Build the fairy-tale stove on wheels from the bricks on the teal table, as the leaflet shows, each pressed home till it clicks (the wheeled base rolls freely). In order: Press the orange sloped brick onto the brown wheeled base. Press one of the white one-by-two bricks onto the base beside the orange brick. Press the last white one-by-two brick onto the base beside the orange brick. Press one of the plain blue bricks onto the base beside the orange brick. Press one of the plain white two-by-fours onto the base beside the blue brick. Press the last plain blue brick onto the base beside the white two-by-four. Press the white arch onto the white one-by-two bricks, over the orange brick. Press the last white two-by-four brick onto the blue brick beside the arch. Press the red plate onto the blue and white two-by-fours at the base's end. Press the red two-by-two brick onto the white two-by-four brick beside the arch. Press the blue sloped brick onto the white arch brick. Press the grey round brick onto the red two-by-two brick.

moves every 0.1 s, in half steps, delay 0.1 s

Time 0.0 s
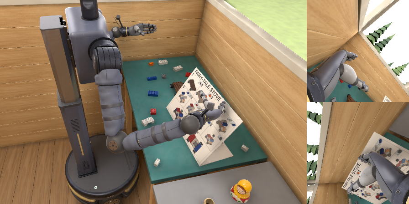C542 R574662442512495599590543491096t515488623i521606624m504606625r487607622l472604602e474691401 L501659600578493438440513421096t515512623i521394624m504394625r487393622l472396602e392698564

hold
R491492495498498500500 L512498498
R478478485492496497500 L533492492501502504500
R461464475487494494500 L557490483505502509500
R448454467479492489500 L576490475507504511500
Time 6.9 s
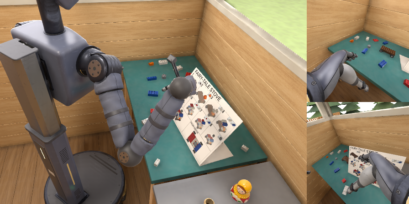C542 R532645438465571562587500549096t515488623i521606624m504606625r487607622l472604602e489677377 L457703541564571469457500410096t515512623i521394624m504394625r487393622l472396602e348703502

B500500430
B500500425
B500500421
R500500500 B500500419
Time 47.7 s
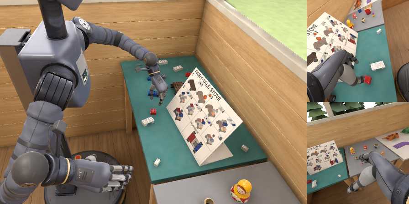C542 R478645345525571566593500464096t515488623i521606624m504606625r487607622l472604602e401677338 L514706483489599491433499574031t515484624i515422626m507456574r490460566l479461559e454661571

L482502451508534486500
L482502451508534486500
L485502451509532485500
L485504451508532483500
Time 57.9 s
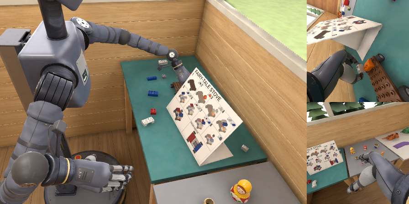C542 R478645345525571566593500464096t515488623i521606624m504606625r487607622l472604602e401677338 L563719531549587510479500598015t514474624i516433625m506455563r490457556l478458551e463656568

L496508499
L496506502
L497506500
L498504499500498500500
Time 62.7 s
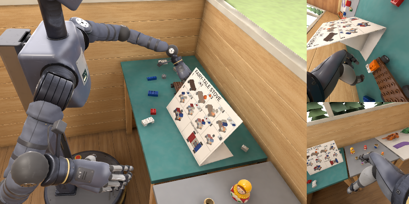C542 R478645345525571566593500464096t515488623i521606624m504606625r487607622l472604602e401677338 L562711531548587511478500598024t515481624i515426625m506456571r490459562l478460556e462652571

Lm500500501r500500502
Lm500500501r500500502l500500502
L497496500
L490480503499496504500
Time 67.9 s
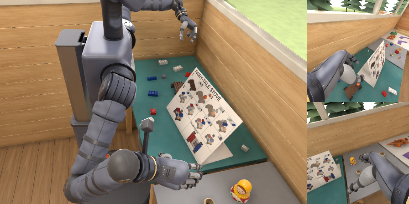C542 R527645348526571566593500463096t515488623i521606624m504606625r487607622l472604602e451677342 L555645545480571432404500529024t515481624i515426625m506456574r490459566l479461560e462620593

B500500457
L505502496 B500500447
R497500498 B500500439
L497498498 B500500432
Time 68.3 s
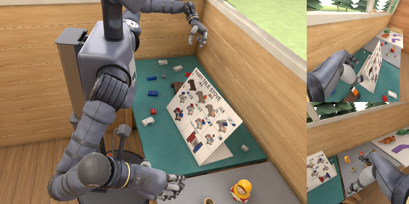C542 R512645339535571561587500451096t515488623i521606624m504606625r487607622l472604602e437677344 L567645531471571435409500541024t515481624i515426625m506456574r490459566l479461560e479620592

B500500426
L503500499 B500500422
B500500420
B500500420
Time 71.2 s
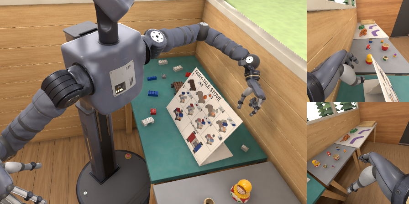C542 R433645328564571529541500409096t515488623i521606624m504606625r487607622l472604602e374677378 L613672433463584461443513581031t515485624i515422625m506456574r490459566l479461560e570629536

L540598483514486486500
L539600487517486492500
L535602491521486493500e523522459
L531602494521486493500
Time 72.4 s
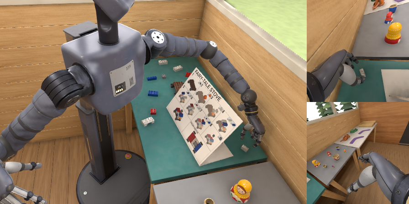C542 R433645328564571529541500409096t515488623i521606624m504606625r487607622l472604602e374677378 L629719430479596480431500572031t515485624i515422625m506456574r490459566l479461560e579644517

hold
hold
L500512502500502500500
L502526502500504500500
L502538500500504500500
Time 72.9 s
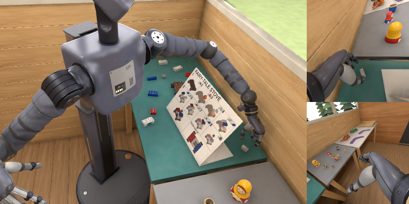C542 R433645328564571529541500409096t515488623i521606624m504606625r487607622l472604602e374677378 L629721430479596480432500573031t515485624i515422625m506456574r490459566l479461560e579646516

L502540500500504500500t500499500
L500536500t501494500i501505500m500500499l500500499
L500526500t500497500i500503500m500501500l501500500
L500516500t500497500i500503500m500501500l501500500
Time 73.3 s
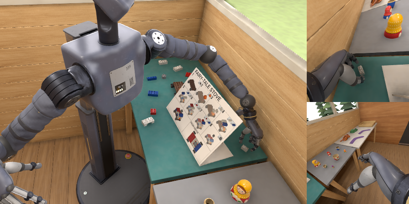C542 R433645328564571529541500409096t515488623i521606624m504606625r487607622l472604602e374677378 L630728430478596481433500575029t515483624i515423625m506456574r490459566l479461559e578649514

L500508500t500491499i500509499m500500498r500500498l500500499
L500504500t500498500i500503500m500499500r500501500l499500500
Lt501492499i501508499m500499498r500500499l500500499
Lt500504501i500496501m500500502r500500501l500500501
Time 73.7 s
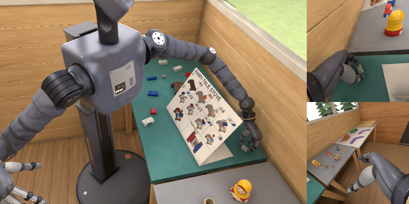C542 R433645328564571529541500409096t515488623i521606624m504606625r487607622l472604602e374677378 L630730430478596481433500575018t515476624i515430625m506457573r490460565l479461559e578651513

Lt500499500i499502500
Lt500498500i500502500m500500501
Lt501490498i501511498m500500498r500500498l500500498
Lt500498500i500503500m500499500r500500501l501500500
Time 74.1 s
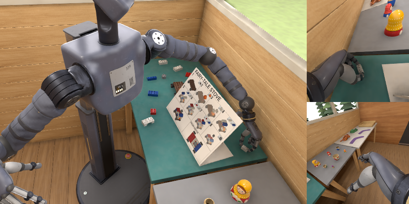C542 R433645328564571529541500409096t515488623i521606624m504606625r487607622l472604602e374677378 L630730430478596481433500575018t515476624i515430625m506457574r490460566l478461560e578651513

Lt500497499i500504499r500500501
Lt501490498i501510498m500500498r500500498l500500499
Lt501483496i502516496m500500497l500500497
Li502515496m500500497l501500497
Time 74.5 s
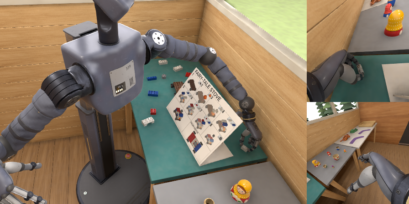C542 R433645328564571529541500409096t515488623i521606624m504606625r487607622l472604602e374677378 L630730430478596481433500575016t515475624i515432625m506456573r490460566l479461559e578651513

L500498500t501483496i502516496m500500497r500500497l501499497
L500490500i502517495m500500497r500500497
L500480500m500500497l500500498
L500466500m500500497r500500497l500500498
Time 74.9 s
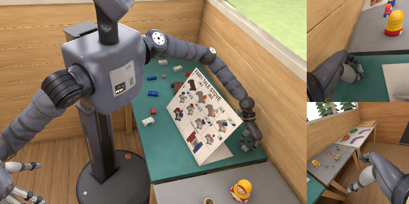C542 R433645328564571529541500409096t515488623i521606624m504606625r487607622l472604602e374677378 L630730430478596481433500575014t515474624i515432625m507456569r490460561l479460555e578650513

L500456500e504472514
L500456500m500500497r500499497l500499498e504474512
L500464500e501480510
L500480500
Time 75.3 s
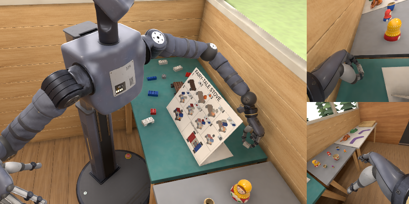C542 R433645328564571529541500409096t515488623i521606624m504606625r487607622l472604602e374677378 L630722430479596481433500575014t515474624i515433625m507456566r490460558l479460553e579646516

Lm500499498r500499499l500499499
hold
hold
L495480507498502502500r499499499
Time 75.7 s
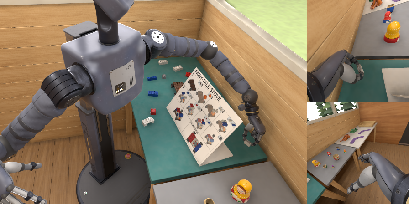C542 R433645328564571529541500409096t515488623i521606624m504606625r487607622l472604602e374677378 L630719430478596481433500575015t515474624i515433625m507455563r490458557l478459551e579644516

L490458515
L487434526500504500500
L482420531500506500500
L479412537500508500500
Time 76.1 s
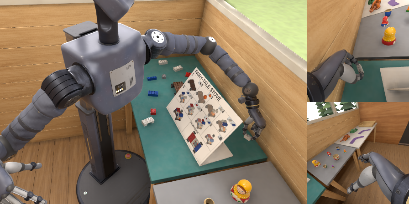C542 R433645328564571529541500409096t515488623i521606624m504606625r487607622l472604602e374677378 L627709434478596481435500576015t515474624i515433625m507455563r490458556l478458551e578640521

L477410541500510500500
L474410546500512500500
L472412548500512500500
L470414550500512502500
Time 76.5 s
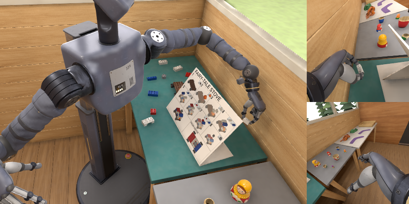C542 R433645328564571529541500409096t515488623i521606624m504606625r487607622l472604602e374677378 L622690443477596482441501581015t515474624i515433625m507455563r490458556l478458551e573632532

L469418554500512502500
L467420557500512502500
L467426559500510502500
L467438559500508500500
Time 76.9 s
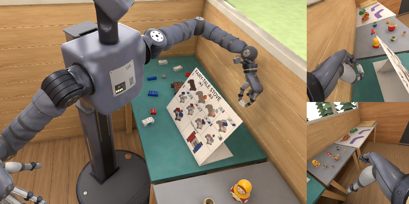C542 R433645328564571529541500409096t515488623i521606624m504606625r487607622l472604602e374677378 L615672455475596485448500585015t515474624i515433625m507455563r490458556l478458551e565624542

L469452556500506500500
L472472548500504502500e462486533
L479490537
L485502524
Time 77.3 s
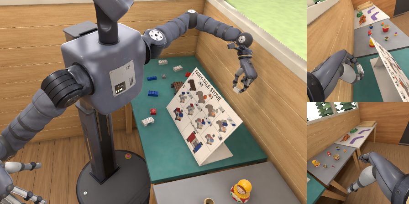C542 R433645328564571529541500409096t515488623i521606624m504606625r487607622l472604602e374677378 L609664466475596485451500587015t515474624i515433625m507455563r490458556l478458551e556619550

L492508515
hold
hold
hold
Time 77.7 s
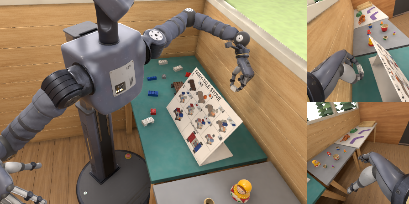C542 R433645328564571529541500409096t515488623i521606624m504606625r487607622l472604602e374677378 L607665469474596486451500587015t515474624i515433625m507455563r490458556l478458551e553618553

B500500502
B500500510
B500500522
L500500504 B500500535
R502500502 B500500545
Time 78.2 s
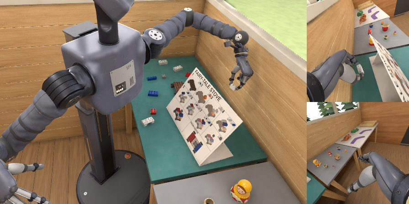C542 R436645327564571531543500410096t515488623i521606624m504606625r487607622l472604602e376677376 L607665473475596485448500586015t515474624i515433625m507455563r490458556l478458551e550618555

B500500554
R502500500 B500500562
L500500502 B500500569
B500500574
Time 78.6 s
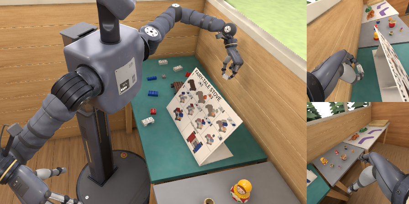C542 R456645326558571540557500418096t515488623i521606624m504606625r487607622l472604602e389677365 L602665496477596481436500577015t515474624i515433625m507455563r490458556l478458551e533618569

B500500578
B500500580
R502498500 L498500500 B500500580
B500500579
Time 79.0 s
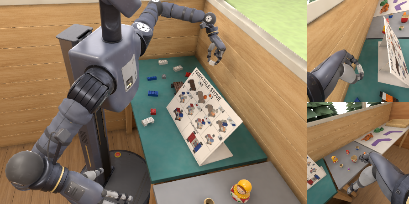C542 R489645330546571554576500435096t515488623i521606624m504606625r487607622l472604602e417677349 L586665533483596476418500558015t515474624i515433625m507455563r490458556l478458551e497618586

R500500500 B500500575
B500500570
Lt500484495r500499499 B500500563
R498500499 B500500556
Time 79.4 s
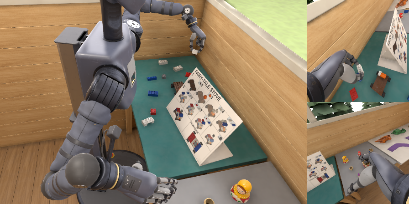C542 R513645339535571561587500451096t515488623i521606624m504606625r487607622l472604602e435677344 L568665556488596473409500541015t515474624i515433625m507455563r490458556l478458551e475618591

L501500498 B500500547
B500500536
R498500499 B500500525
L501500498 B500500513
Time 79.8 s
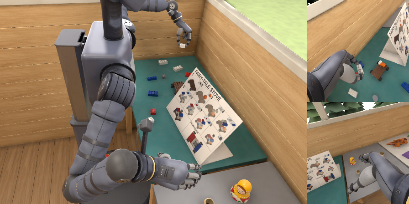C542 R528645349525571566593500464096t515488623i521606624m504606625r487607622l472604602e451677342 L552665571492595471404500527015t514474624i515433625m507455563r490457556l478458551e455618592

R498500496 L502500497
hold
hold
hold
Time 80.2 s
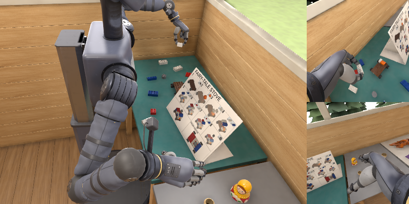C542 R530645350524571566594500466096t515488623i521606624m504606625r487607622l472604602e453677342 L550665573492596471403500525015t514474624i515433625m507455563r490457556l478458551e452618592

R499500502
hold
hold
hold
L500494477500506500500
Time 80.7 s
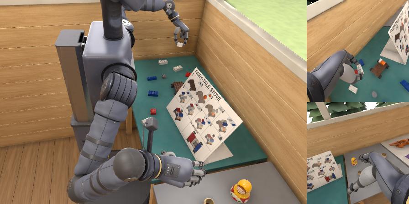C542 R530645350524571566594500466096t515488623i521606624m504606625r487607622l472604602e453677342 L550665573492596471403500525015t514474624i515433625m507455563r490457556l478458551e452618592

L502492453500514500500
L504504431500522500500
L504520418500530500500t502484496
L503532423500534500500
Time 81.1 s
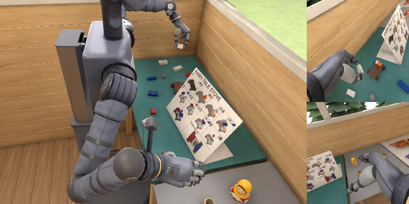C542 R530645350524571566594500466096t515488623i521606624m504606625r487607622l472604602e453677342 L550665565490596472406500534015t514474624i515433625m507455563r490457556l478458551e454618593

L503538436500538500500
L504540447500538500500
L503540454500538500500
L501542460500538500500
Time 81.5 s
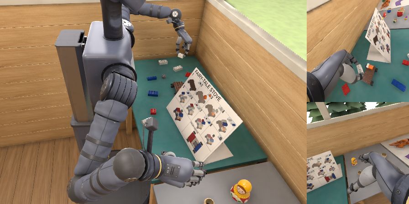C542 R530645350524571566594500466096t515488623i521606624m504606625r487607622l472604602e453677342 L551672550483596476418500558015t514474624i515433625m507455563r490457556l478458551e463622594

L502542463498538499500
L502542466498538499500
L502544468500538500500
L502548468500538500500
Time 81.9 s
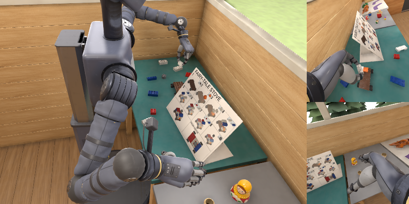C542 R530645350524571566594500466096t515488623i521606624m504606625r487607622l472604602e453677342 L551681542477596482438500578015t514474624i515433625m507455563r490457556l478458551e474627594

L501552467500540500500
L502562466500540500500
L502570466501536498500e558532482
L502576468501532498500e551530482
